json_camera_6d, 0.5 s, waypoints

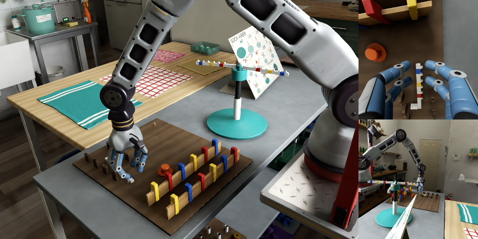R -148 148 933, 4 87 49, -75 35 -55, 26, tips 18 -21 146, 18 21 146, -18 22 146, -18 -21 147. Base. Camera 1499, -4 -87 -49
{"arm": {"position": [-0.148, 0.148, 0.933], "rotation": [0.654, 0.346, -0.672, -0.755, 0.351, -0.554], "gripper": 0.026, "thumb": [0.018, -0.021, 0.146], "index": [0.018, 0.021, 0.146], "middle": [-0.018, 0.022, 0.146], "ring": [-0.018, -0.021, 0.147]}, "base": [0.000, 0.000, 0.000]}

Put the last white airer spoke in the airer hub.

{"arm": {"position": [-0.147, 0.175, 0.948], "rotation": [0.655, 0.346, -0.672, -0.755, 0.350, -0.555], "gripper": 0.002, "thumb": [0.018, -0.007, 0.142], "index": [0.018, 0.002, 0.140], "middle": [-0.018, 0.003, 0.140], "ring": [-0.018, -0.001, 0.140]}, "base": [0.000, 0.000, 0.000]}
